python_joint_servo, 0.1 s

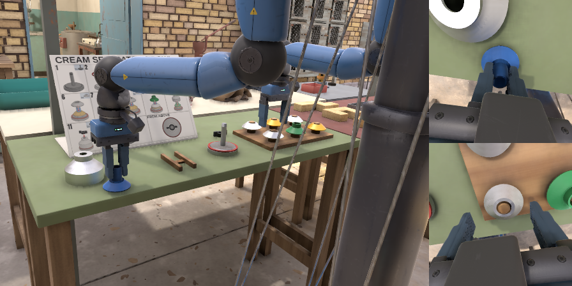R joints -7 -7 101 0 -94 7, 390 -180 84, 0 0 -100, 0 -100 0, 84. L joints 33 -9 95 0 -86 -32, 327 373 41, 0 0 -100, 0 -100 0, 23. Torso joints 845. Base. Camera -408 623 379, 77 -55 -33, -56 -82 6
right.servo_j([-0.117, -0.122, 1.755, -0.004, -1.634, 0.116])
right.gripper.move(0.084)
left.servo_j([0.567, -0.160, 1.657, -0.002, -1.497, -0.566])
left.gripper.move(0.023)
torso.move(0.845)
base.move(0.000, 0.000, 0.000)

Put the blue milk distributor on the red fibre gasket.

right.servo_j([-0.116, -0.123, 1.756, -0.003, -1.633, 0.115])
left.servo_j([0.565, -0.176, 1.769, -0.002, -1.593, -0.565])
left.gripper.move(0.014)
